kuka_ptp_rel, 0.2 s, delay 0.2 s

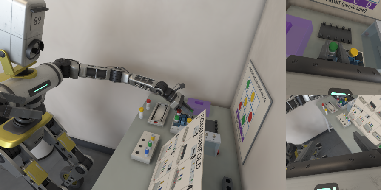R joints 73 71 -15 114 -54 92 -12, 334 -234 366, 35 72 -60, 92 -38 7, 110. L joints 75 35 -71 48 -125 33 23, 760 336 78, 85 0 -53, 0 -100 0, 24. Torso joints 309. Base. Camera 760 -525 658, -27 82 -51, 94 33 3

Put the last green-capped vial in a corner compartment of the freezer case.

L: PTP_REL {A1 0.01, A2 -0.05, A3 -0.01, A4 -0.09, A5 0.05, A6 -0.02, A7 -0.07}
L: GRIP(19.1)
